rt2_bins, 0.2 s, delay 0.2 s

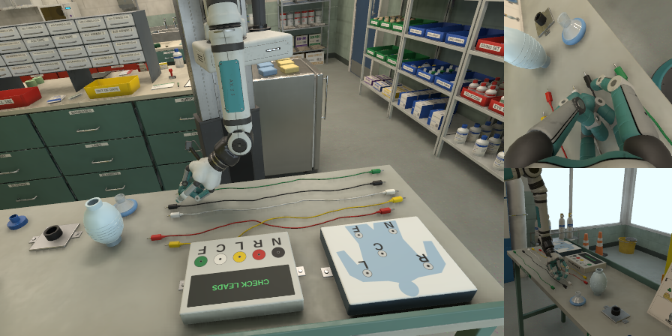R 401 -304 884, -24 -73 -64, 20 61 -77, 17, tips 0 30 95, 20 -6 147, -2 -7 128, 7 -11 110, -20 -6 147. Base. Camera 1098 -315 1381, -79 27 -54, 38 92 -10

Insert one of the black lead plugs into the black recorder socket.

0 125 119 118 128 128 128 210 128 128 128 128 128 128 128 128 128 128 128 128 128 128 128 128 128 128
